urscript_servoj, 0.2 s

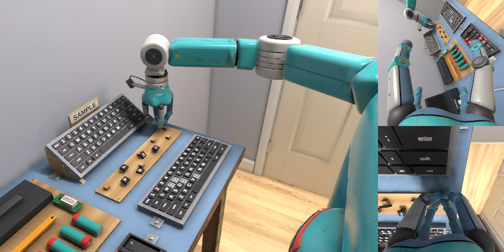R joints 67 53 -58 67 -99 90 -20, 572 -358 24, 0 1 -100, -70 -71 -1, 0, tips 0 -6 124, 8 0 124, 0 6 124, -8 0 124. L joints 43 66 -11 118 -71 67 -130, 438 201 261, 27 -80 -53, -94 -12 -31, 126, tips 0 73 123, 73 0 123, 0 -73 123, -73 0 123. Torso joints 411. Base. Camera 190 218 501, 36 -73 -58, -89 -45 2
servoj([1.1759, 0.9205, -1.0053, 1.1666, -1.7299, 1.5643, -0.3448]) # right
rq_move(255) # right
set_thumb([0.000, -0.006, 0.124]) # right
set_index([0.008, 0.000, 0.124]) # right
set_middle([0.000, 0.006, 0.124]) # right
set_ring([-0.008, 0.000, 0.124]) # right
servoj([0.7561, 1.1576, -0.1902, 2.0516, -1.2431, 1.1751, -2.2708]) # left
rq_move(0) # left
set_thumb([0.000, 0.073, 0.123]) # left
set_index([0.073, 0.000, 0.123]) # left
set_middle([0.000, -0.073, 0.123]) # left
set_ring([-0.073, 0.000, 0.123]) # left
set_torso([0.411])
set_base([0.000, 0.000, 0.0000])

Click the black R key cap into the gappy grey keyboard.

servoj([1.1744, 0.9084, -1.0099, 1.1795, -1.7319, 1.5629, -0.3218]) # right
set_thumb([0.000, -0.001, 0.121]) # right
set_index([0.001, 0.000, 0.120]) # right
set_middle([0.000, -0.002, 0.120]) # right
set_ring([-0.001, 0.000, 0.120]) # right
servoj([0.7575, 1.1573, -0.1907, 2.0510, -1.2431, 1.1756, -2.2702]) # left
